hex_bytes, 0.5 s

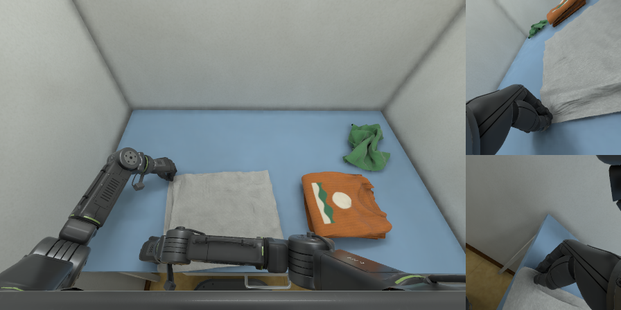R -223 686 104, 0 100 1, -99 0 14, 0, tips 12 30 106, 18 42 105, 3 42 107, -11 39 102, -23 40 92. L -235 686 380, 0 100 0, -87 0 -50, 0, tips 12 -36 105, 19 -40 105, 4 -41 105, -11 -38 102, -23 -40 92. Base. Head 0 54. Camera 1499, 0 81 58, 100 0 0

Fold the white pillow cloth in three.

7F47E37D8800800800FFF80784F7D47FA7DE7ED8027DC7F88008008008008008008037EA7CB7EC7F3801FFF8008008008008008007F68127F9800800800800800800800800800800800
